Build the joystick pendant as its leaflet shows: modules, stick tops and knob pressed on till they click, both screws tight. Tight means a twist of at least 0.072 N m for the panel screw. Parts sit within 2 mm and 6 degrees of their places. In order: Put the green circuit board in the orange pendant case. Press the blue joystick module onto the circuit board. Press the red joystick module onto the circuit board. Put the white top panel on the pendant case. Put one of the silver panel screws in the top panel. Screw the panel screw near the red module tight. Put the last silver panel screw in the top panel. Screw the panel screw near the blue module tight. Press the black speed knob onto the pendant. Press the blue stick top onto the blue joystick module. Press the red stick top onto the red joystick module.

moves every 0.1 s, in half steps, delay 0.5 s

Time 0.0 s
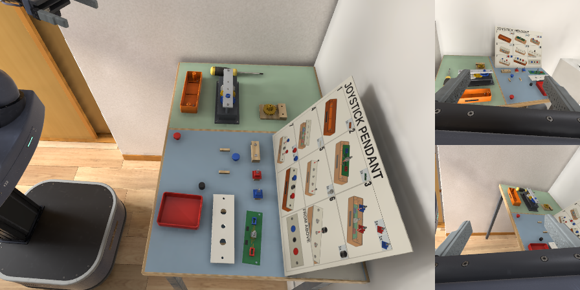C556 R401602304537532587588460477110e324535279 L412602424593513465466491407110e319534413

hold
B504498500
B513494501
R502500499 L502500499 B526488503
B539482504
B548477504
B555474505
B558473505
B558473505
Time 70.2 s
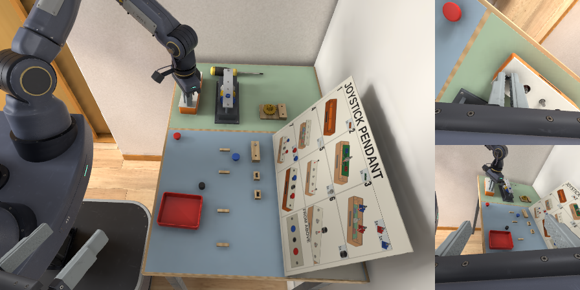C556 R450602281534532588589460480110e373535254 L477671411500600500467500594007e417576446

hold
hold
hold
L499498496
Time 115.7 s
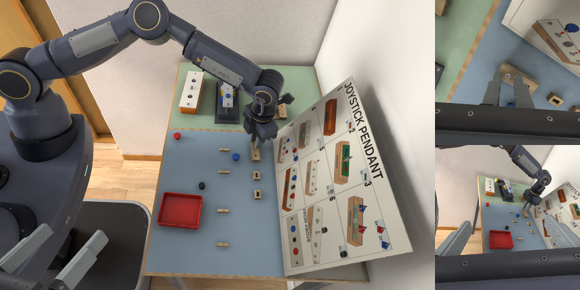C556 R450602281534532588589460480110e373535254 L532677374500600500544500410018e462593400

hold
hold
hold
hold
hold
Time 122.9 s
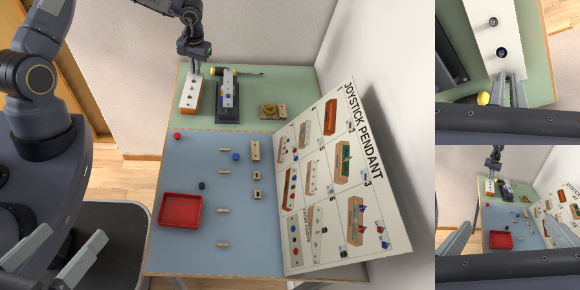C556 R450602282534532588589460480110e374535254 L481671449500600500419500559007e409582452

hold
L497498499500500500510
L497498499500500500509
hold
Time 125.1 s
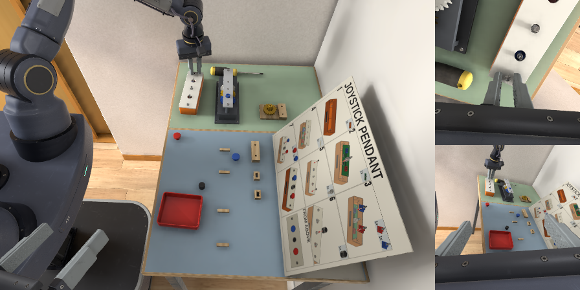C556 R450602282534532588589460480110e374535254 L481671449500600500411500454016e413575447

L499498498499386498500
L498498501500384500500
L500496500500382500500
L499498498500382500500
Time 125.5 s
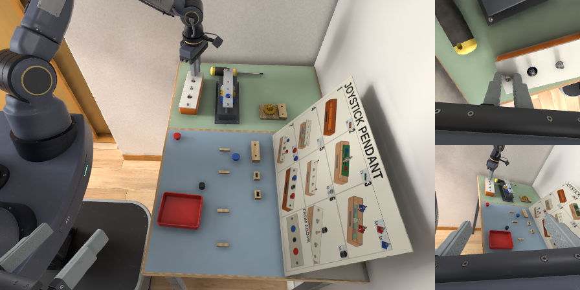C556 R450602282534532588589460480110e373535254 L481671449500600500473500404016e415571444

L497498499500384500500
L497498499500382500500
L497498499500386500500
L497498499500382500500
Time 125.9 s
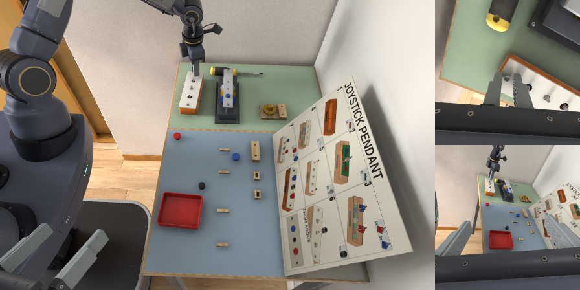C556 R450602282534532588589460480110e373535254 L481671449500600500551500414016e418568440

L498498501500382500500e507496491
L499498498500386500500e502502499
L497500499500384500500e503502501
L497498499500384500500
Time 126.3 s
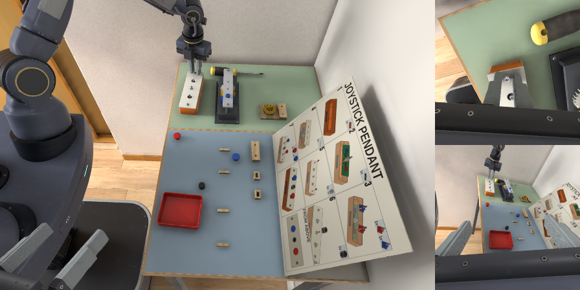C556 R450602282534532588589460480110e373535254 L481671449500600500598499479016e420565436

L498498501500384500500
L499498498500384500500
L499498498500384500500
L497498499500408500500
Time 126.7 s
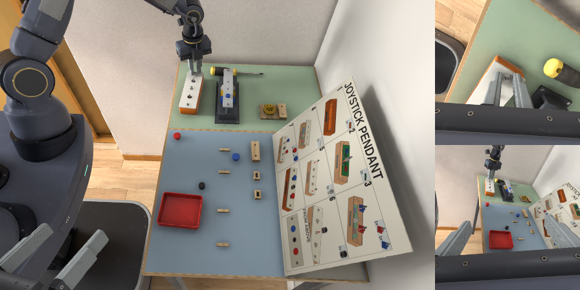C556 R450602282534532588589460480110e373535254 L481671449501600500582499557016e421564434

L498498501500452500500
hold
hold
hold
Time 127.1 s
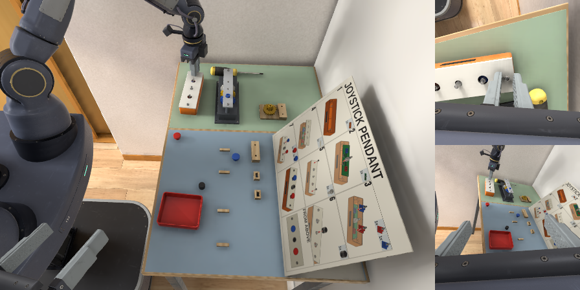C556 R450602282534532588589460480110e374535254 L481671449500600500514500599016e424562430

L497498499500500500484
hold
hold
hold
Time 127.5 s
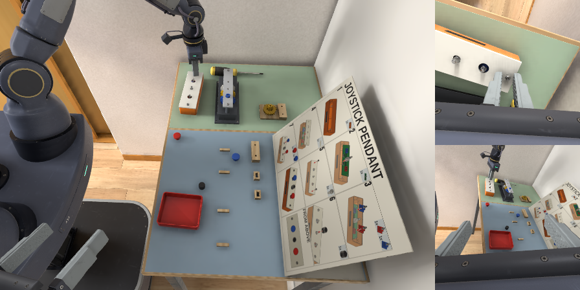C556 R450602282534532588589460480110e373535254 L481671449500600500483500599016e425561429

hold
hold
L500498500500524500500
L499498498500568500500
L497498499500602500500
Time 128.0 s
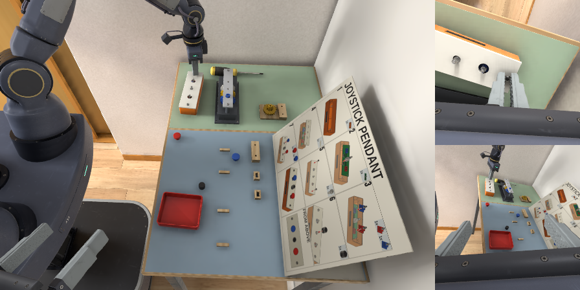C556 R450602282534532588589460480110e373535254 L481671449500600500483500598007e425561429

L497498499500614500500
L498500501500616500500
L498498501500618500500
L498498501500618500500
L497500499500618500500
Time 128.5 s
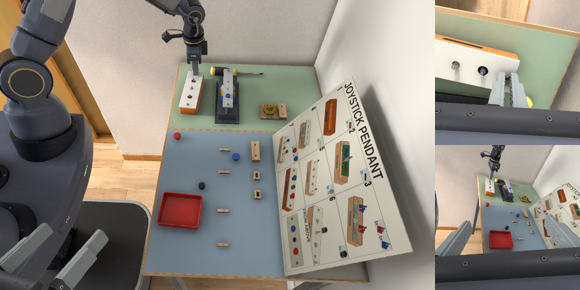C556 R450602282534532588589460480110e374535254 L481671449500600500513500599007e424562431

L499500498500616500500
L499498498500616500500
L499498498500616500500
L497500499500614500500
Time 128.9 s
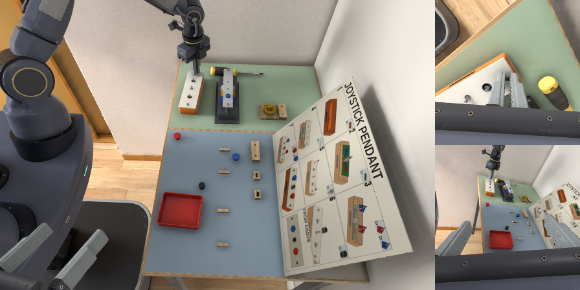C556 R450602281534532588589460480110e374535254 L481671449500600500581500559007e420565436

L497500499500618500500
L497498499500616500500
L497498499500616500500
L497498499500616500500
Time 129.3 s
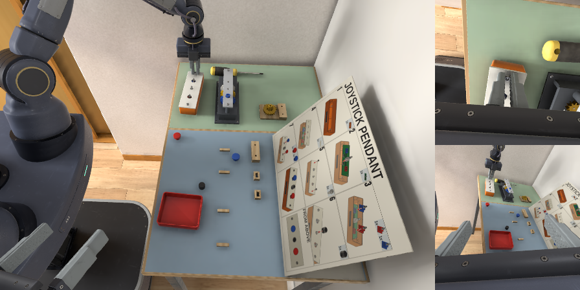C556 R450602282534532588589460480110e374535254 L481671449500600500598500481007e418568440

L497500499500616500500
L499498498500616500500
L499498498500618500500
L499498498500618500500e487526520
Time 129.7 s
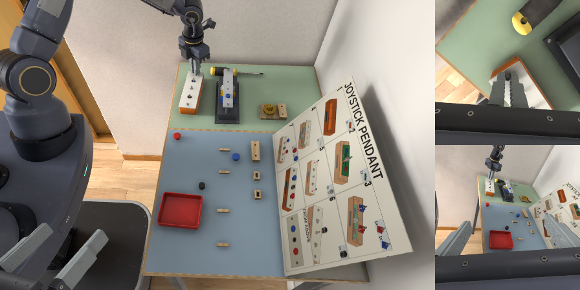C556 R450602282534532588589460480110e374535254 L481671449500600500553500415007e415571444

L497498499500616500500
L498498501500616500500
L498498501500618500500
L497498499500614500500
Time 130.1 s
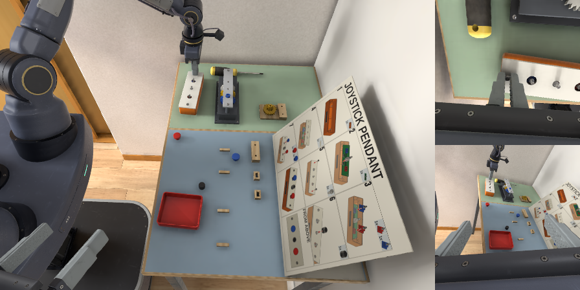C556 R450602282534532588589460480110e374535254 L481671449500600500474500403007e413575447

L497500499500618500500
L499498498500614500500
L499498498500614500500
L499498498500618500500
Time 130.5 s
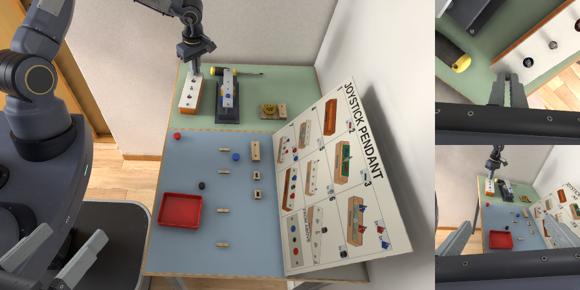C556 R450602282534532588589460480110e373535254 L481671449500600500412500452007e410579451

L497498499500616500500
L497498499500616500500
L497498499500590500500
L499498498500550500500
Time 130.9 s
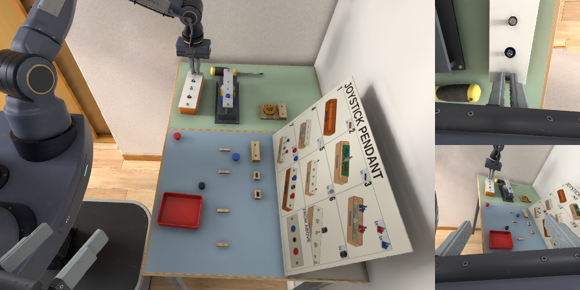C556 R450602282534532588589460480110e374535254 L481671449500600500405500532007e409584453

hold
hold
L497498499
L497498499500500500510
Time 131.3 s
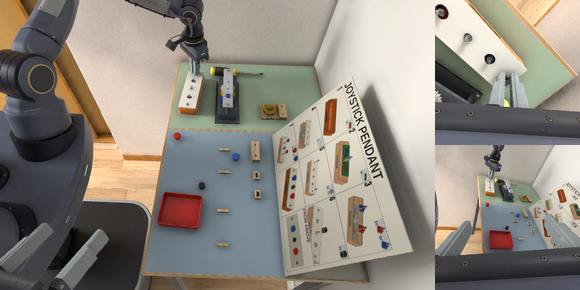C556 R450602282534532588589460480110e373535254 L481671449500600500458500591007e407587455

L497498499500500500509
hold
hold
L497498499502474499500
L497498499502432499500e501494497
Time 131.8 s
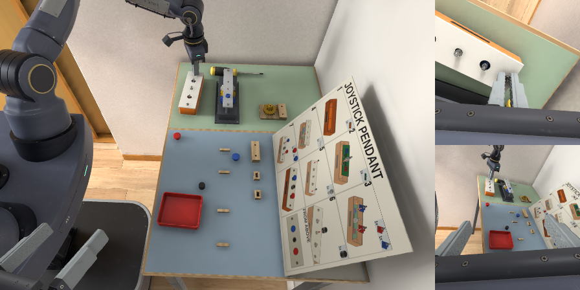C556 R450602282534532588589460480110e374535254 L481671449500600500469500595007e407588455

L497498499500398500500
L497498499499386498500
L500496500499386498500
L499498498500384500500
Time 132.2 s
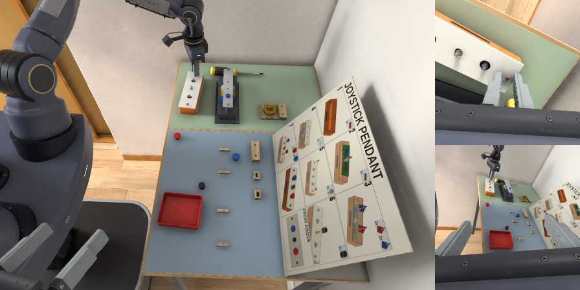C556 R450602282534532588589460480110e374535254 L481671449500600500469500595017e407587455

L499498498500384500500
L497498499500382500500
L497498499500384500500
L497498499500386500500
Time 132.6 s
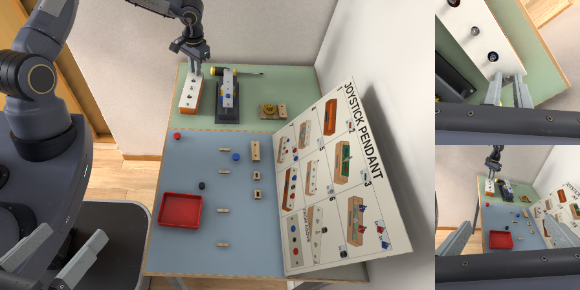C556 R450602282534532588589460480110e373535254 L481671449500600500415500552016e408584453

L499496498499384498500
L497498499499384498500
L498498501500382500500
L497498499500384500500
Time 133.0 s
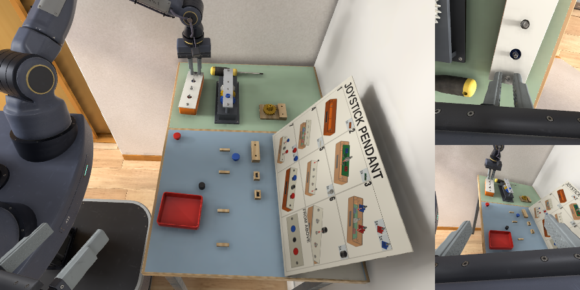C556 R450602282534532588589460480110e373535254 L481672449500600500404500473016e410580451

L499496498500386500500
L497498499500386500500
L498498501500382500500
L500498500500382500500
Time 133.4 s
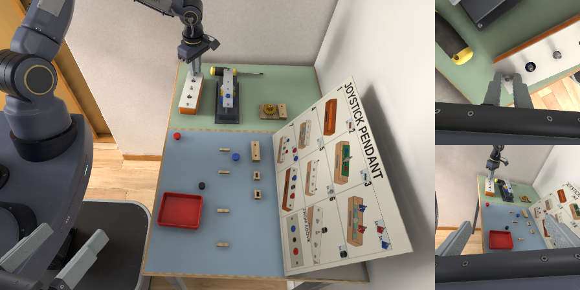C556 R450602282534532588589460480110e373535254 L481672449500600500454500411016e412575448

L499498498500384500500
L497498499500386500500
L497498499500386500500e511486485
L497498499500382500500
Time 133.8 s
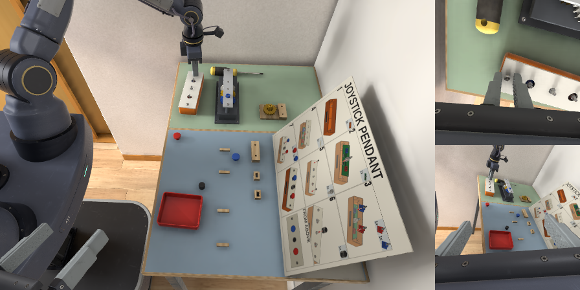C556 R450602282534532588589460480110e373535254 L481671449500600500533500405016e415571444

L497498499501384502500
L499498498500384500500
L499498498500384500500
L497498499500384500500
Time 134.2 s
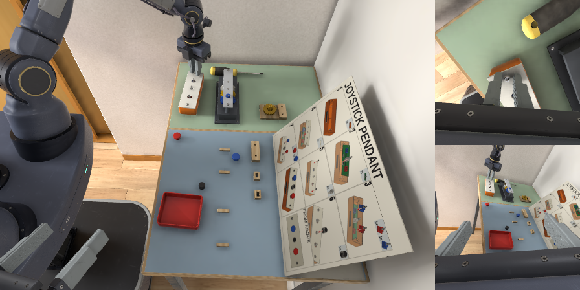C556 R450602282534532588589460480110e373535254 L481671449501600500591499460016e417568440

L498498501500384500500
L498498501500386500500
L497498499500384500500
L499498498500384500500
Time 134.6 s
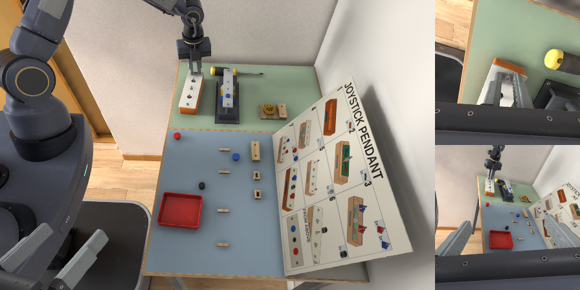C556 R450602282534532588589460480110e374535254 L481671449500600500592500539016e420565436

L497498499500410500500
L498498501500452500500
hold
L499498498
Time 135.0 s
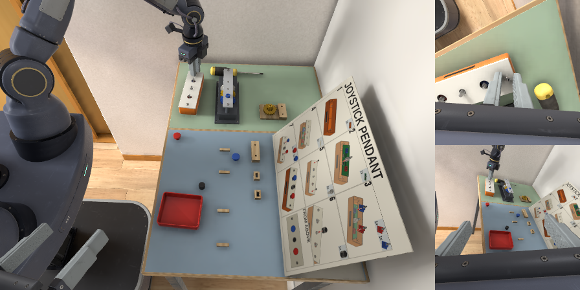C556 R450602282534532588589460480110e374535254 L481671449500600500534500594016e423562432

L499498498
hold
L498498501500500500484
hold
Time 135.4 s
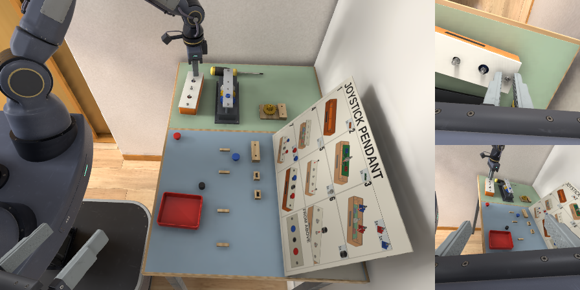C556 R450602281534532588589460480110e374535254 L481671449500600500483500598016e425561429

L497498499
hold
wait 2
L499498498500508500500
L499498498500546500500
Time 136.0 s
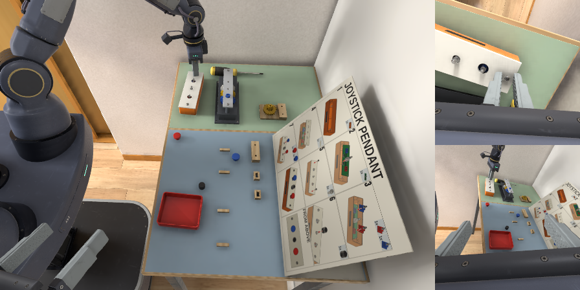C556 R450602282534532588589460480110e374535254 L481671449500600500483500598016e425562429

L498498501500588500500
L496498501500610500500
L498498501500616500500
L499498498500616500500
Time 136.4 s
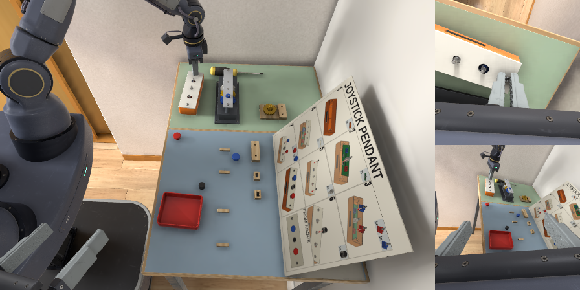C556 R450602282534532588589460480110e374535254 L481671449500600500484500599007e425562429

L499498498500616500500
L497498499500616500500
L497498499499616498500
L497498499499616498500
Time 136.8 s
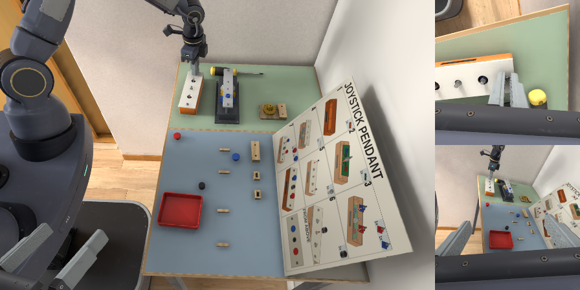C556 R450602282534532588589460480110e374535254 L481671449500600500551500586007e422563433

L497498499500618500500
L499500498500614500500
L499500498500614500500
L499498498500616500500
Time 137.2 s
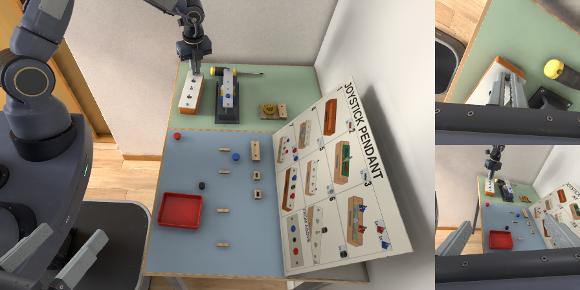C556 R450602282534532588589460480110e374535254 L481671449500600500598500522007e419566437

L497498499500616500500e483522522
L498498501499618498500
L498500501499616498500
L498498501500614500500
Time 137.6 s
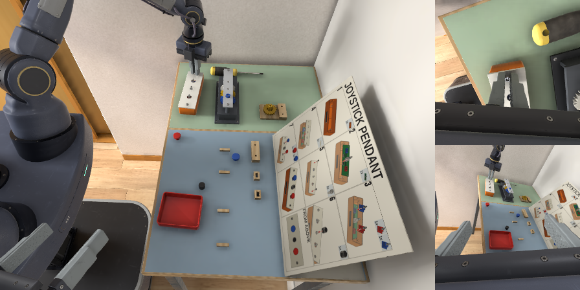C556 R450602282534532588589460480110e374535254 L481671449500600500582500443007e417569441

L499498498500614500500
L499500498500616500500
L499498498500616500500
L497498499500616500500
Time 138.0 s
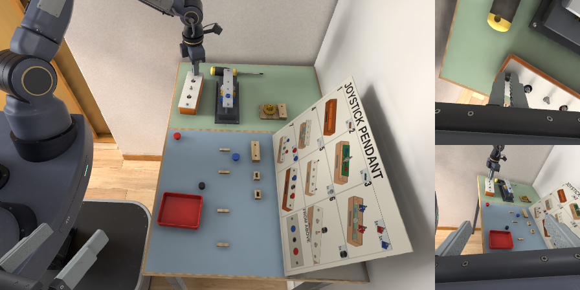C556 R450602282534532588589460480110e373535254 L481671449500600500514500401007e413573446

L497498499500614500500
L497498499500616500500
L497498499500614500500
L499498498500616500500
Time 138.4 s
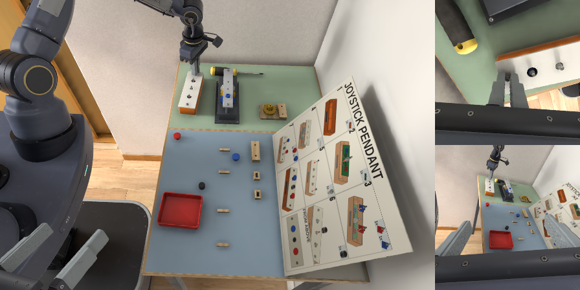C556 R450602282534532588589460480110e373535254 L481671449500600500437500422007e412577449

L499498498500616500500
L499498498500618500500
L497498499500616500500
L497498499500614500500
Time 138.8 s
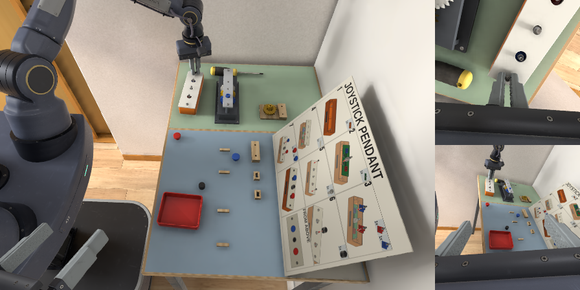C556 R450602282534532588589460480110e373535254 L481672449500600500400500492007e409581452

L497498499500608500500e490524513
L497498499500572500500
L497498499500530500500
hold
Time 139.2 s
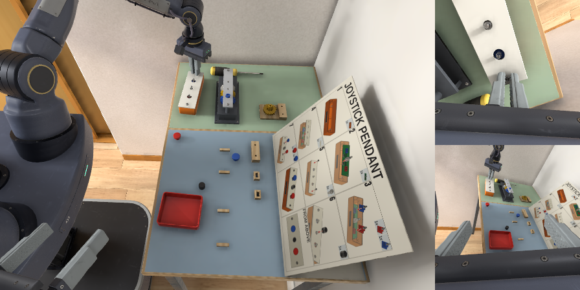C556 R450602282534532588589460480110e373535254 L481672449500600500426500568007e408585454

hold
L499498498500500500510
L499498498500500500509
hold
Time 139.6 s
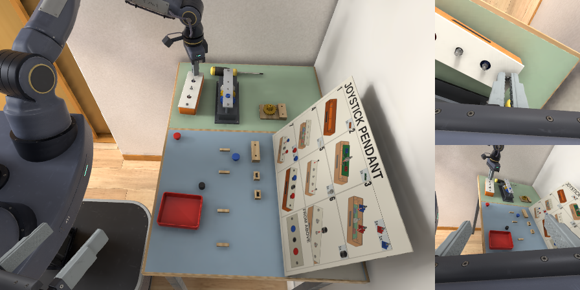C556 R450602282534532588589460480110e373535254 L481672449500600500469500595007e407589456

hold
L498498501500492500500
L498498501500454500500
L497498499500412500500
L497498499500390500500
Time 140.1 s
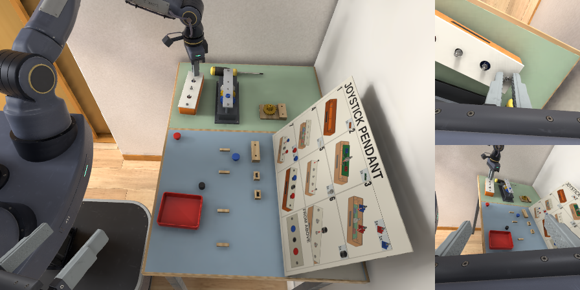C556 R450602282534532588589460480110e374535254 L481672449500600500470500595016e407589456

L497498499500384500500
L499496498502384499500
L497498499500384500500
L499498498500384500500
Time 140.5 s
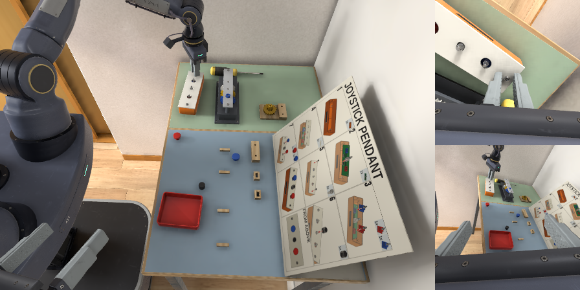C556 R450602282534532588589460480110e373535254 L481672449500600500443500582016e408587455

L497498499500382500500
L499496498502384499500e505482490
L497498499501382497500
L497498499499382498500
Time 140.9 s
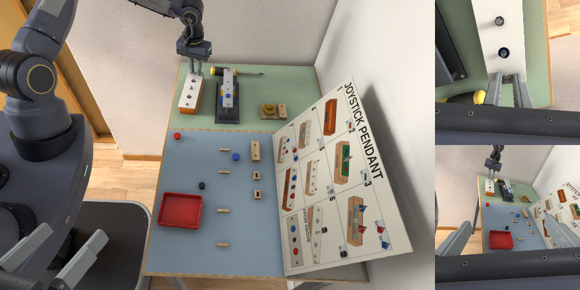C556 R450602282534532588589460480110e373535254 L481672449500600500401500514016e409582452

L497498499500382500500
L500496500500382500500
L497498499500384500500
L497498499500384500500
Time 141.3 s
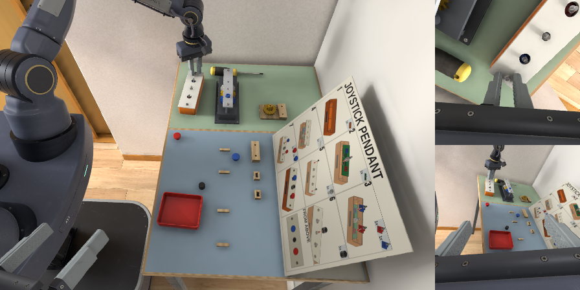C556 R450602282534532588589460480110e373535254 L481672449500600501422500437016e411579450

L497498499500384500500
L498498501500386500500
L500498500502386499500
L499498498502384499500
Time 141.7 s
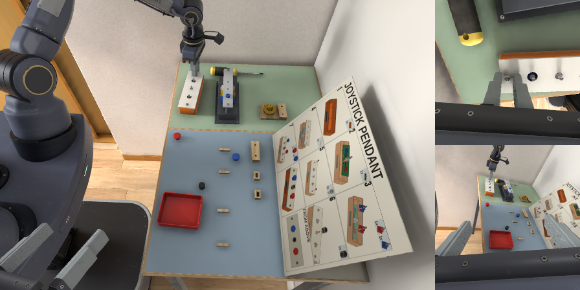C556 R450602282534532588589460480110e374535254 L481672449500600500494500400016e413574447

L497498497500384500500
L497498499500384500500
L497498499500382500500
L499498498500384500500
